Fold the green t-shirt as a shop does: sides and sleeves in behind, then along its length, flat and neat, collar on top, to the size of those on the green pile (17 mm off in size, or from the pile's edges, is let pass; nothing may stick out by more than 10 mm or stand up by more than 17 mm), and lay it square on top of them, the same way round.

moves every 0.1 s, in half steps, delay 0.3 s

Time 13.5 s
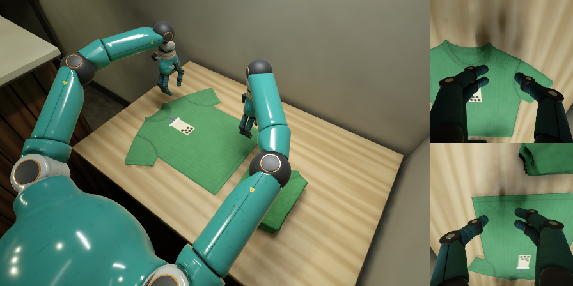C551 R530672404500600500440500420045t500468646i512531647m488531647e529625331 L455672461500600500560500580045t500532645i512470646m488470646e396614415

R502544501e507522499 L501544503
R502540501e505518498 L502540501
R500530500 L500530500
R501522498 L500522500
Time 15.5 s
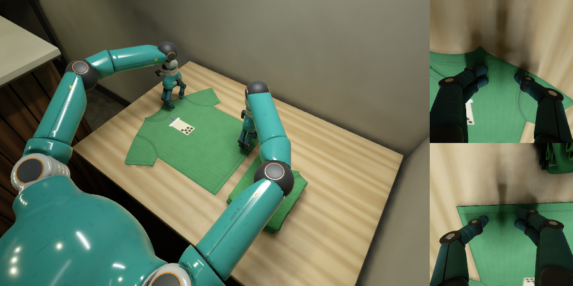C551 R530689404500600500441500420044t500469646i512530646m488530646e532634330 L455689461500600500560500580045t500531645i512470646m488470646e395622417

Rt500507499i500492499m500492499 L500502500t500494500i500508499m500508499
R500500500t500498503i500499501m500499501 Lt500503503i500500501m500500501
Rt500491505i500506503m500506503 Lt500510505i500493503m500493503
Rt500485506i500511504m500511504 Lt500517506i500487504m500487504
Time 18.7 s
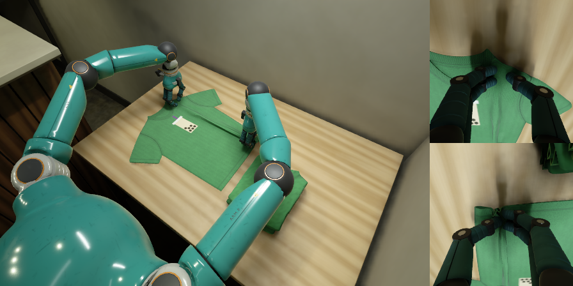C551 R530690404500600500441500420000t500494640i512508643m488508643e532634330 L455690461500600500560500580014t500516645i512485646m488485646e395622417

Rt500505498i500495498 Lt500485493i500513495m500513495
Rt500511495i500490496m500490497 Lt500484491i500514494m500513494
Ri500489496 Lt500486493i500512495m500512495
Rt500518490i500484492m500485493 Lt500484491i500514494m500513494
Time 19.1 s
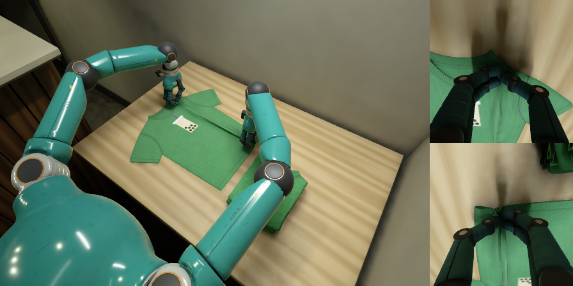C551 R530690404500600500441500420000t500493642i512508645m488508644e532634330 L455690461500600500560500580000t500505641i512493643m488493643e395622417

Rt500520488i500482491m500483491 Lt500484490i500514493m500514494
Rt500521488i500482491m500483491 Lt500483490i500515493
hold
Ri500482491 Lt500483490i500515493m500512494
hold
Li500516492m500512494
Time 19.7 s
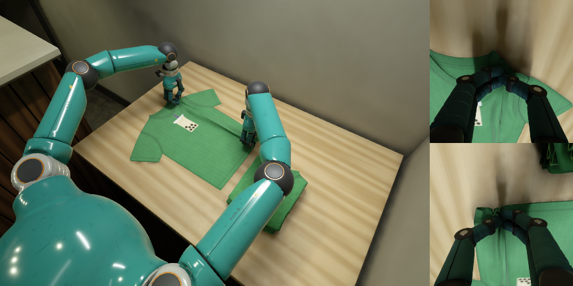C551 R530690404500600500441500420000t500494642i512507645m488507644e532634330 L455690461500600500560500580000t500502640i512496643m488498642e395622417

Lt500483489
Li500517492
R502500501 L500500500t500482489
R502494501 L500496500
R500488500 L500490500
R499482502 L500482500m500512493
R500478500 L500478500m500513493
R500476500 L502476501
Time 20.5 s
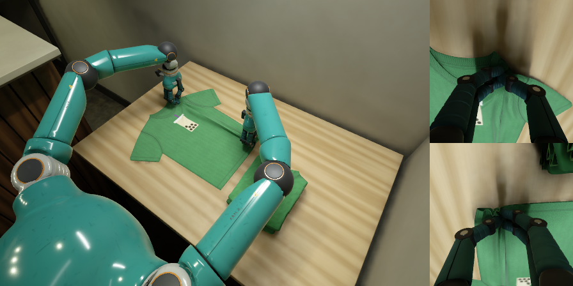C551 R530689404500600500441499420000t500494642i512507645m488507644e532634330 L455689461500600500560500580000t500502641i512496644m488499643e395622417

R500474500 L500474500
R500474500 L500474500i500518491
R500476500 L499476502t500481488
R500478500 L500478500
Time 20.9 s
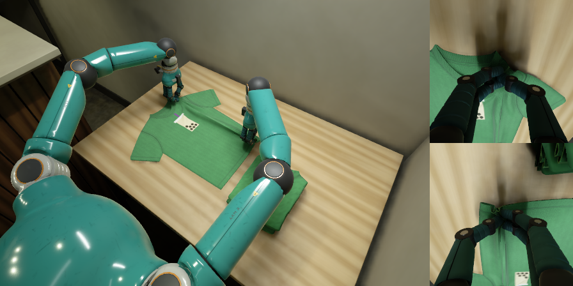C551 R530685404500600500441500420000t500494642i512507645m488507644e532632330 L455685461500600500560500580000t500502641i512496644m488500643e395620417

R500482500 L500480500
R500486500 L500484500
R500490500 L500492500
L500496500
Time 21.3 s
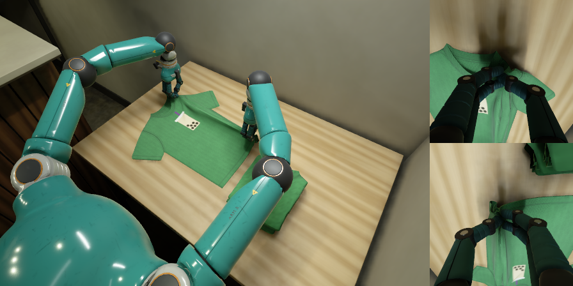C551 R530680404500600500441500420000t500494642i512507645m488507644e531629330 L455680461500600500560500580000t500502642i512496644m488500643e395618416

Le502492497
hold
hold
hold
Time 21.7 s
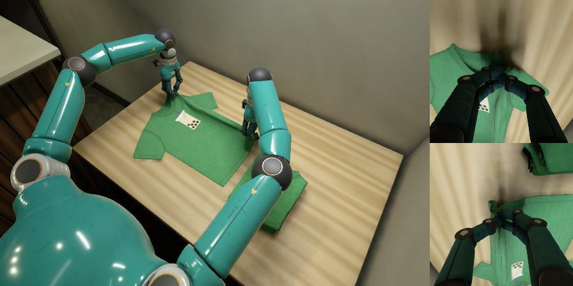C551 R530677404500600500441500420000t500494642i512507645m488507644e530628331 L455678461500600500560500580000t500502642i512496644m488500643e395617416

Lm500513493
Li500509496m500514493
hold
Li500509495
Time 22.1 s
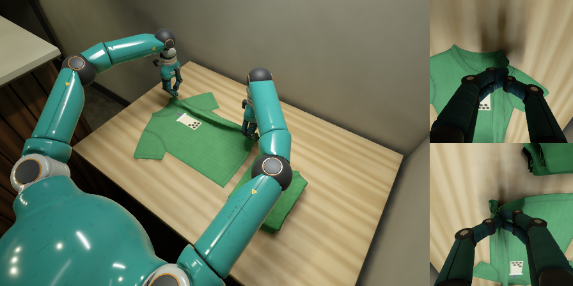C551 R530677404500600500441500420000t500494642i512507645m488507644e530628331 L455677461500600500560500580000t500498640i512505641m488500643e395616416

Lt500484490
Li500509495
Lt500486491i500507496m500513493
R500496500 L500498500t500491495i500503499m500508497
R500490500 L500490500t500497498i500499501m500504499
R500490500 Lt500503501i500494503m500499501
Lt500507502i500491504m500496502
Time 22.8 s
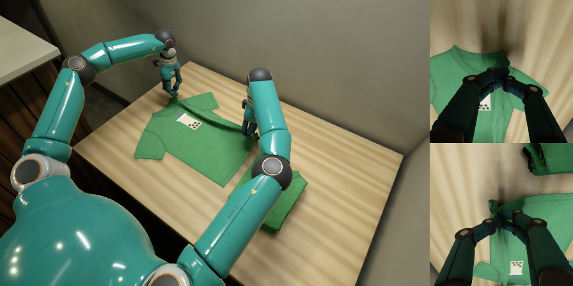C551 R530677404500600500441500420000t500494642i512507645m488507644e530628331 L455677461500600500560500580000t500498640i512505641m488499643e395616416

L500500500
Lt500506502
Lt500506502i500491504m500497501
hold
R500494500 L500494500t500507502i500490504m500496502
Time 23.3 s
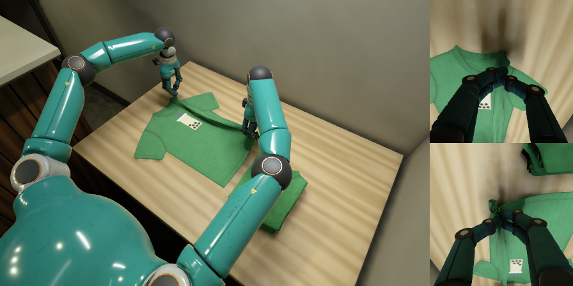C551 R530676404500600500440500420000t500494642i512507645m488507644e530628331 L455676461500600500560500580000t500501641i512503642m488497645e396616415

R500490500 L500490500
R500484500 L500484500
R500484500 L500482500t500507502i500489505
R500482500 L500480500
R500482500 L500482500t500508502i500488505
R500480500 L500482500
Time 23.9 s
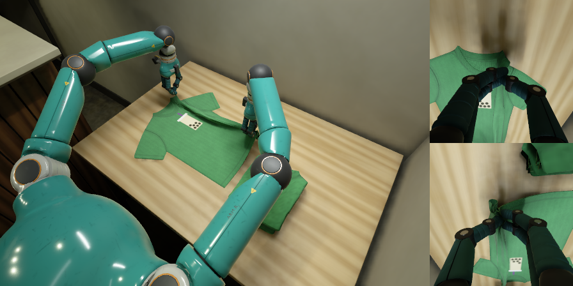C551 R530674404500600500440500420000t500494642i512507645m488507644e530627331 L454674461500600500560500580000t500501640i512503642m488495646e396615415

R498482499 L500482500
R498484499 L501484498t500507503m500501499
R500488500 L501488498
Lt500513504i500487506m500501500
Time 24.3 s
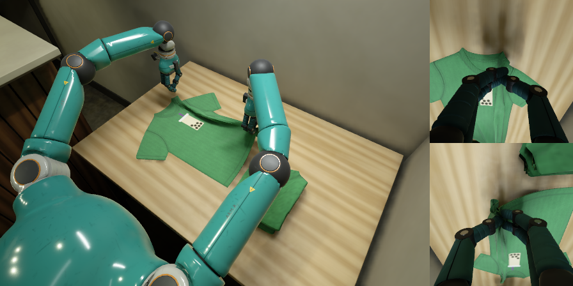C551 R531670404500600500440500420000t500494642i512507645m488507644e529625331 L454670461500600500560500580000t500502639i512504642m488493647e396614415

Lt500512504
Lt500512504
Lt500512504m500501500
Lt500517504i500475506m500490500
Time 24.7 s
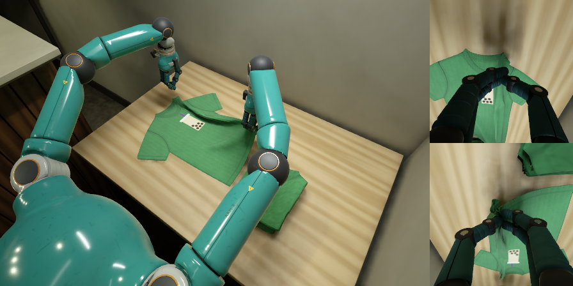C551 R530668404500600500440500420000t500494642i512507645m488507644e528624331 L455668461500600500560500580000t500503639i512504642m488494646e397613414

L503502499t500525504i500468506m500482500
L505504498t500526503i500466505m500479500
L508506498t500514501i500481501
L509508496i500491500
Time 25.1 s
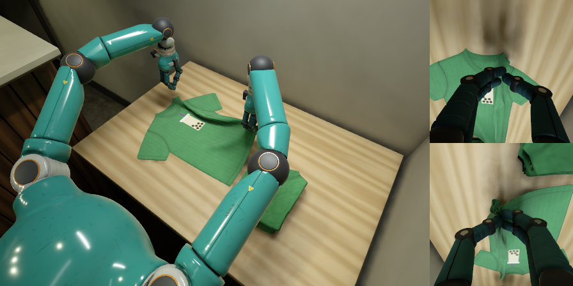C551 R530668404500600500441500420000t500494642i512507645m488507644e528624331 L455668461500600500560500580006t500515642i512493646m488490647e397613414

L509510496t500500501i500498499
L510512494i500501499
L510514494t500498501
L509514496i500501500
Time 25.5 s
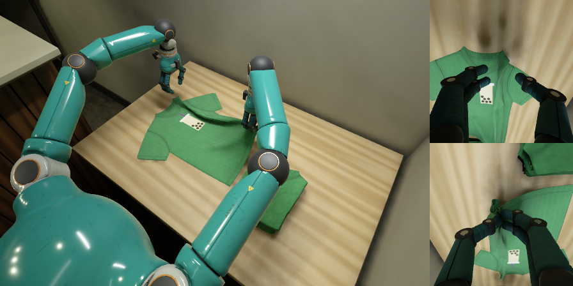C551 R530668404500600500440500420000t500494642i512507645m488507644e528624331 L456669461500600500560500580045t500533644i512469648m488473647e398613414

L508516498i500501500
L508518498t500499500
L508518498t500499500i500501499
L506518497
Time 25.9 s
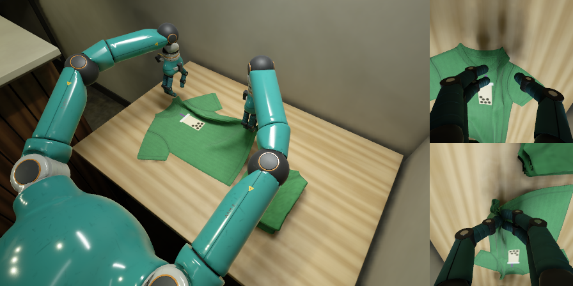C551 R530668404500600500440500420000t500494642i512507645m488507644e528624331 L458672460500600500560500580043t500531645i512470647m488472647e399614414

L506522497t500499500i500502499
L504524498i500501500
L503524499
L502522501
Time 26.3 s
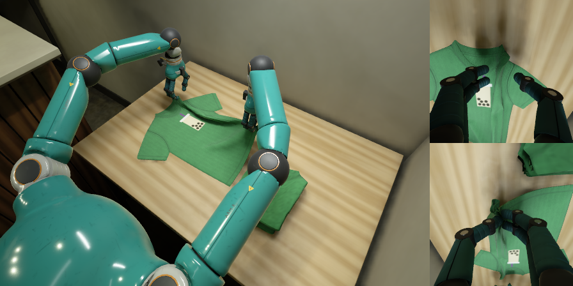C551 R530668404500600500440500420000t500494642i512507645m488507644e528624331 L460676459500600500560500580042t500530645i512471646m488472647e400616415

L503524499
L501524498
L500524500
L500522500
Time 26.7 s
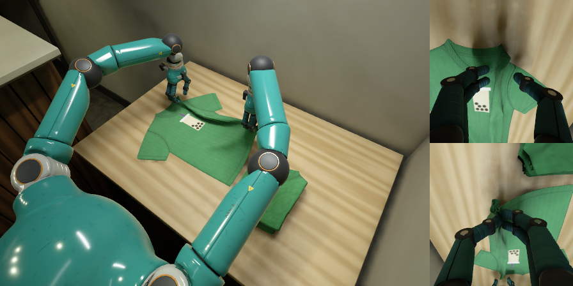C551 R530668404500600500440500420000t500494642i512507645m488507644e528624331 L461681459500600500560500580041t500530645i512472647m488472647e400618416

L502520501
L500518500
L500516500
L500512500
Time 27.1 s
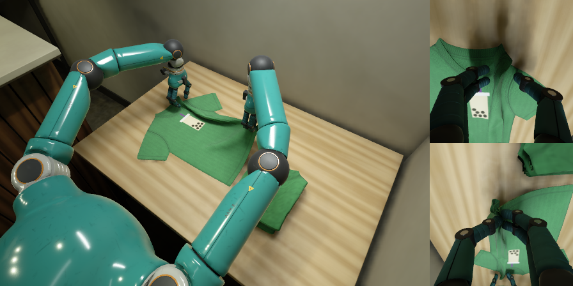C551 R530668404500600500440500420000t500494642i512507645m488507644e528624331 L461686459500600500560500580041t500530645i512472647m488472647e400620416

hold
hold
hold
hold
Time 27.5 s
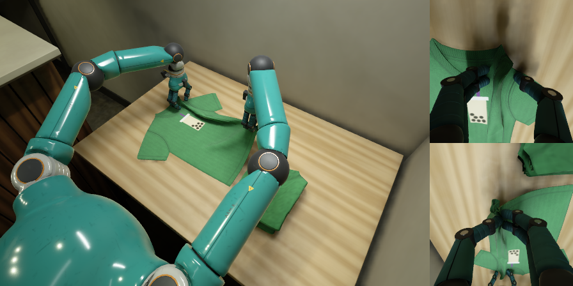C551 R530668404500600500440500420000t500494642i512507645m488507644e528624331 L461689459500600500560500580041t500530645i512472647m488472647e400622417

Li500501500m500501500
Lt500499500
L498500499t500494499i500505499m500505499
Lt500490498i500508498m500508498
Lt500489497i500508498m500509498
Lt500492498i500507499m500507499
Lt500494499i500506499m500506499
Lt500496500i500505500m500505500
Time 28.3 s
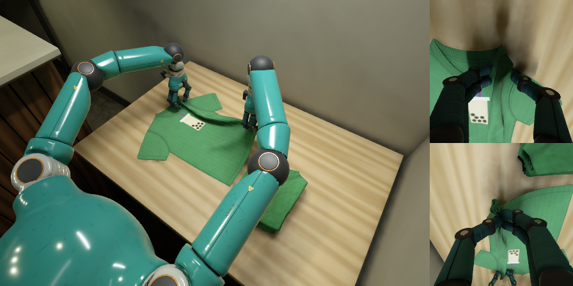C551 R530668404500600500440500420000t500494642i512507645m488507644e528624331 L461689458500600500560500580028t500523644i512478645m488478645e399622417

Lt500496500i500505500m500505500
Lt500496500i500504500m500504500
Lt500496499i500504499m500504499
Lt500496499i500504499m500504499
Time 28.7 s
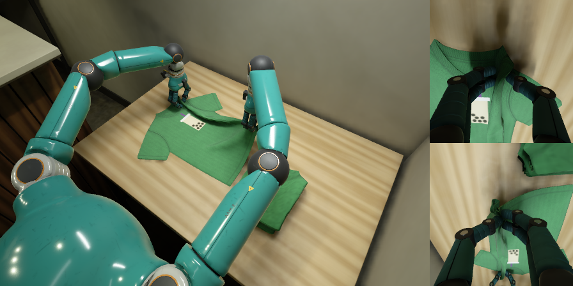C551 R530668404500600500440500420000t500494642i512507645m488507644e528624331 L461689459500600500560500580014t500515642i512484644m488485645e399622417

Lt500496499i500504499m500504499
Lt500497500i500503500m500503500
Lm500503500
Lt500497500i500503500m500503500
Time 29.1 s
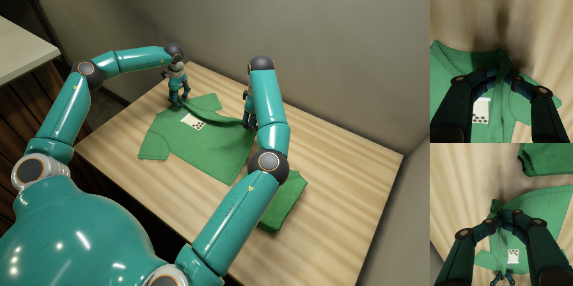C551 R530668404500600500440500420000t500494642i512507645m488507644e528624331 L461689459500600500560500580005t500511642i512489644m488489644e399622417

Lm500504499
Lt500496499i500504499m500504499
Lm500505499
Lt500495498i500504499
hold
Li500504499
Lm500505498
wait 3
R500500500501500498500 L500496500501500498500
R500498500503500499500 L500488500
R500498500503500499500 L497480501503500499500
R500498500503500499500 L496476502503500499500
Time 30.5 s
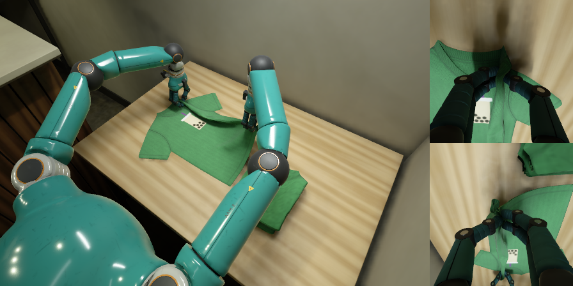C551 R530668404500600500440500420000t500494642i512507645m488507644e528624331 L461689459500600500560500580001t500510643i512491645m488491645e399622417

R500498500504500498500 L495472502504500498500
R500496500504500498500 L495468502504500498500
R499494497504500498500 L497464501504500498500e492476493
R501490498505500496500 L496462502504500498500
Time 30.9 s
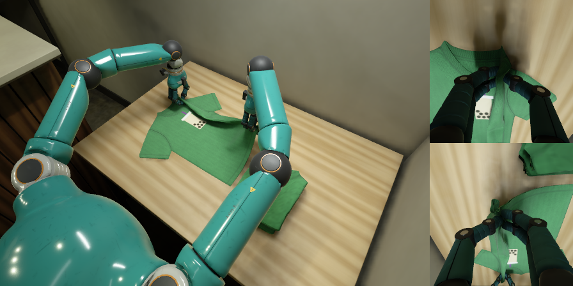C551 R530667405501600502441502420000t500494642i512507645m488507644e529624330 L460686459501600501560498580001t500510643i512491645m488491645e398620416

R500488500505500496500 L495458502505500496500
R498486499505500496500 L495456502505500496500
R498482499505500496500 L495456502505500496500
R500478500505500496500 L495454502505500496500
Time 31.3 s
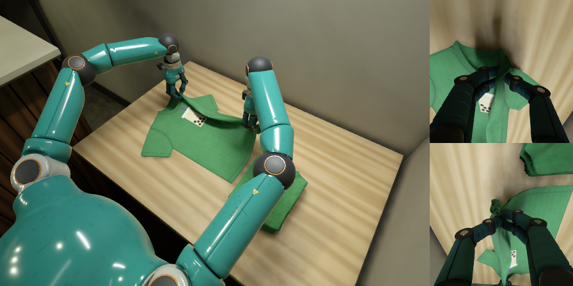C551 R531666404503600505441506420000t500494642i512507645m488507644e531623329 L459678459503600504560495580001t500510643i512491645m488491645e395615415

R500476500504500498500 L496452500505500496500
R500474500504500498500 L496452500505500496500
R500472500506500497500 L496456500504500498500
R500470500506500497500 L497456501504500498500
